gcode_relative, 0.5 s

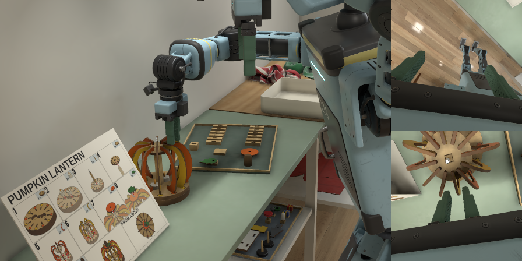R 496 -203 183, 0 1 -100, -45 -90 -1, 22. L 322 288 531, 0 0 -100, 0 -100 0, 110. Base. Camera 407 1362 812, 1 -93 -36, -100 0 -5

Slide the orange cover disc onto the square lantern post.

T1 G91 G1 X-3.7 Y-7.4 Z8.8 A0.0 B0.0 C0.0 S61.5
